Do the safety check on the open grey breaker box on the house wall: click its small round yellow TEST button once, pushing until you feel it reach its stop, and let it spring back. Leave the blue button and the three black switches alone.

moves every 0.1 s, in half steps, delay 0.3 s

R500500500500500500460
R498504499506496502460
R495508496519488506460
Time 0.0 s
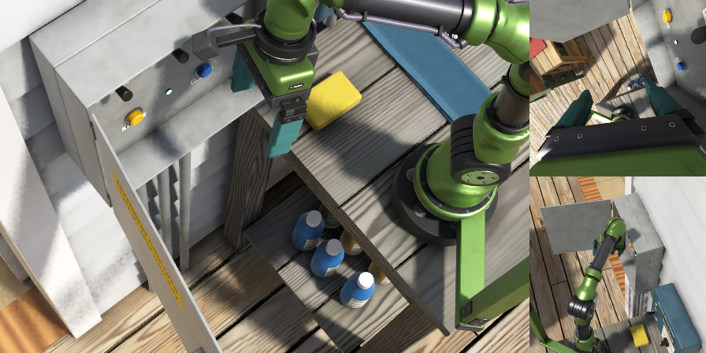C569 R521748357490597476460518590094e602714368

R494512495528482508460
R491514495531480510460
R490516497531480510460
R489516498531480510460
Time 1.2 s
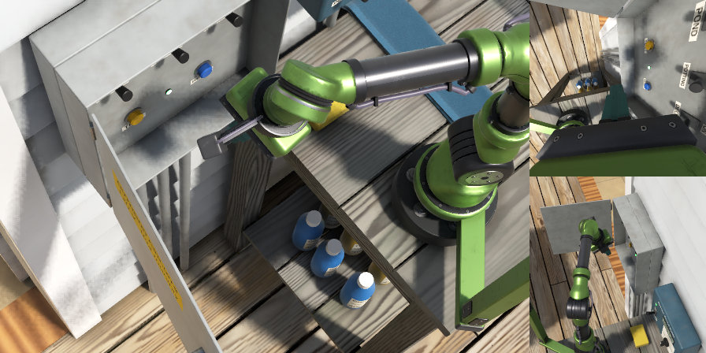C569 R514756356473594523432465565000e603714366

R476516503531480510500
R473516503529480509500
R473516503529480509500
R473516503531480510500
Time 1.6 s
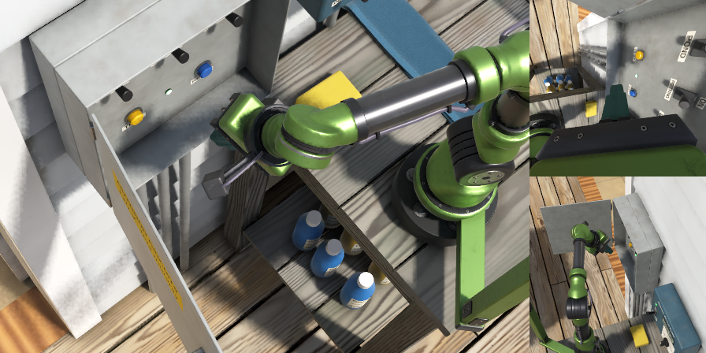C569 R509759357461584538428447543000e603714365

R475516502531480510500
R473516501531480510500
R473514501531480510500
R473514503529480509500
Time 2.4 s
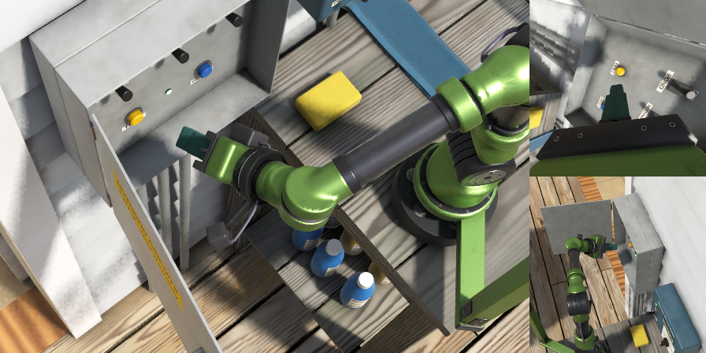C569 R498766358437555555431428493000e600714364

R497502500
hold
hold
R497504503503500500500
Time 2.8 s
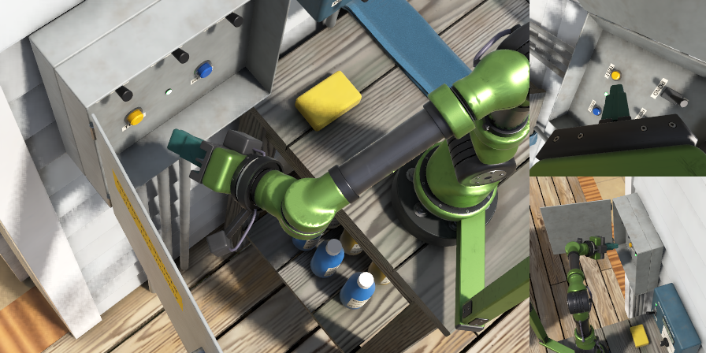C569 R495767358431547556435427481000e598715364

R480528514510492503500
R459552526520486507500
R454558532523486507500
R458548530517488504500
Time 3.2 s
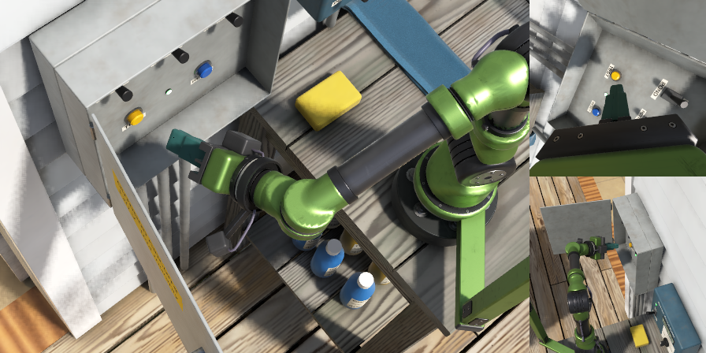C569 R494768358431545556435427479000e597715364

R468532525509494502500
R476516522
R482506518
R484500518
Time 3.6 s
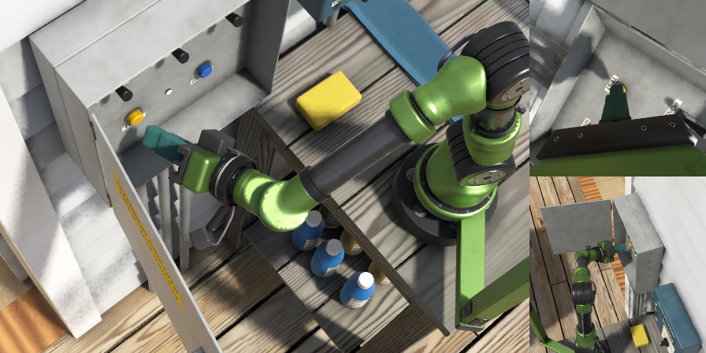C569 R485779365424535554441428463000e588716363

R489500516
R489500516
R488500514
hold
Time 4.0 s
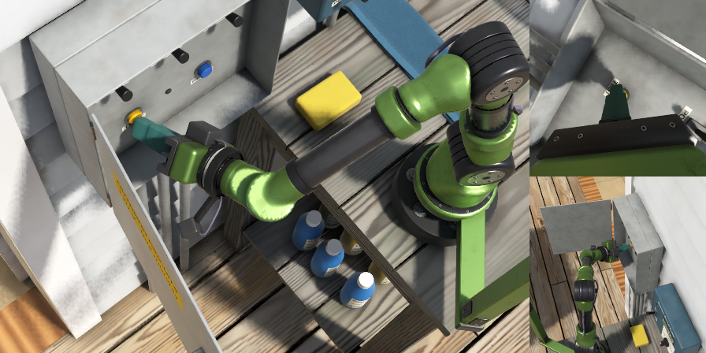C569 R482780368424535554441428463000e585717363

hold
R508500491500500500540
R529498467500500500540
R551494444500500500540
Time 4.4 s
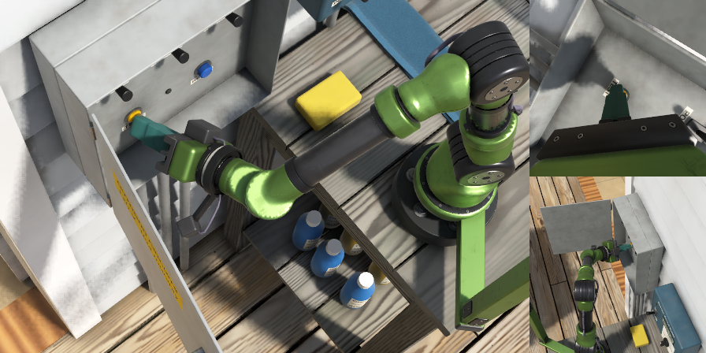C569 R482780368424535554441428463000e584717363

R568488429500500500540
R577482429500500500540
R576478433500500500540
R562480445500500500540
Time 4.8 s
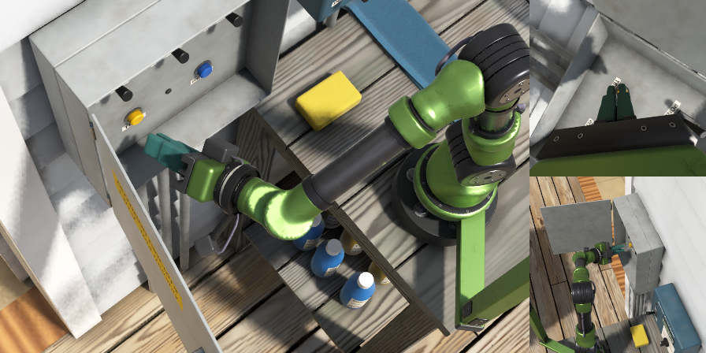C569 R489780360423534554441428463014e587716362

R549484461500500500540
R528492479500500500529
R509496492
hold
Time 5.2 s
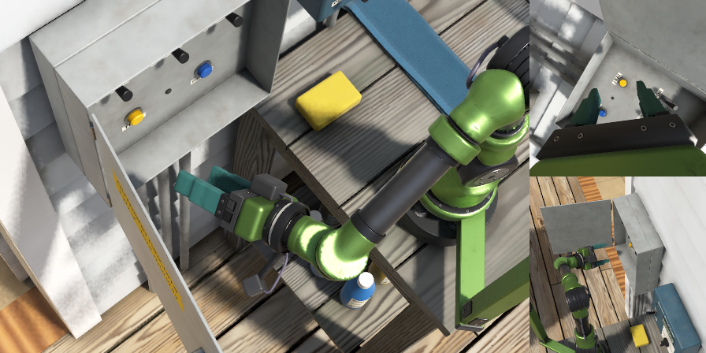C569 R504775347423534554442428463072e595715361

hold
hold
hold
hold
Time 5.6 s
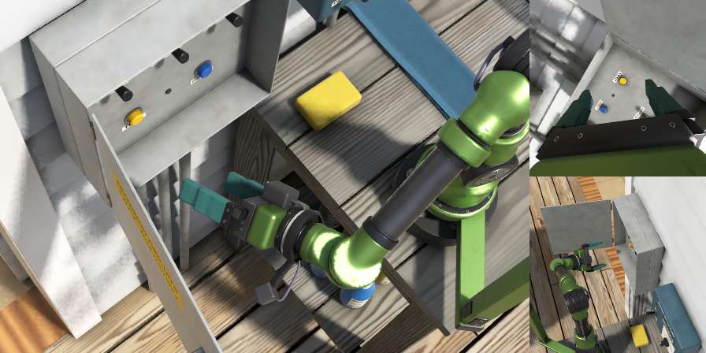C569 R506775345423534554442428462094e597715361

hold
hold
hold
hold
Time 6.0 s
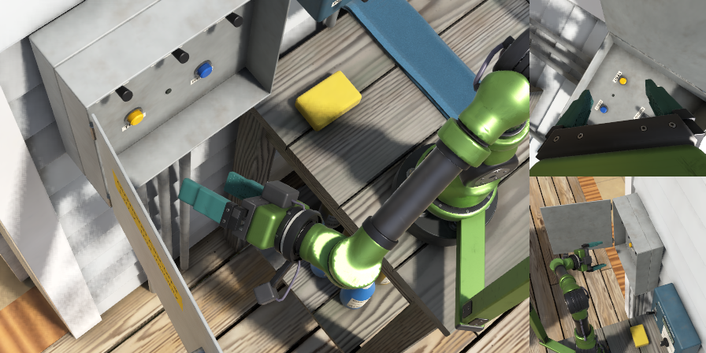C569 R506775345423534554442428463094e597715361

hold
hold
hold
hold
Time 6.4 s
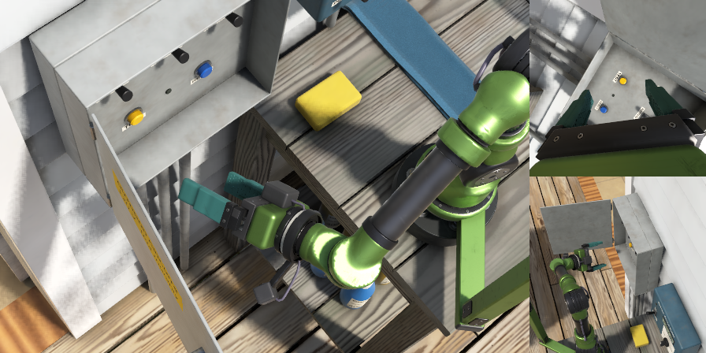C569 R506775345423534554442428463094e597715361

hold
hold
hold
hold
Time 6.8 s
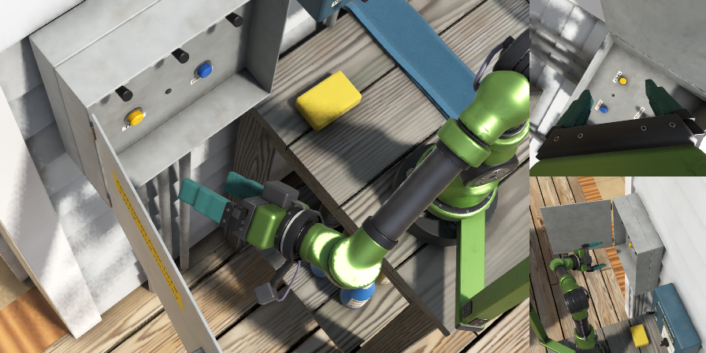C569 R506775345423534554442428463094e597715361

done
